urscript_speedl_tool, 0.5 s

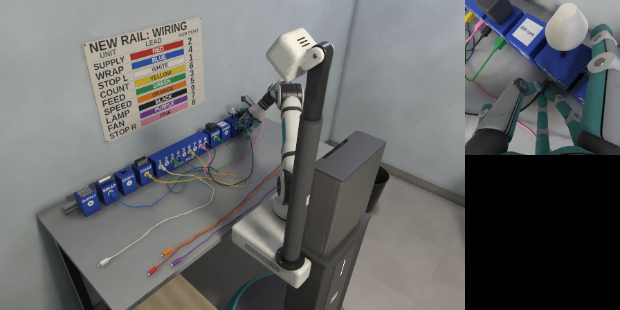R 54 909 1555, -65 74 -14, 63 64 44, 8, tips 0 -11 146, 104 -34 136, 6 10 146, -8 11 145, -102 -34 138. Base. Camera 969, 0 57 82, 100 -1 0

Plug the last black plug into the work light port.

speedl(in_tool([0.018, -0.003, 0.006, 0.00, 0.00, 0.00]), a=5)
rq_move(248)
set_thumb([0.000, 0.000, 0.000])
set_index([-0.018, 0.006, 0.010])
set_middle([0.000, 0.000, 0.000])
set_ring([0.000, 0.000, 0.000])
set_little([0.016, 0.004, 0.009])
set_base([-0.001, 0.000, -0.001])
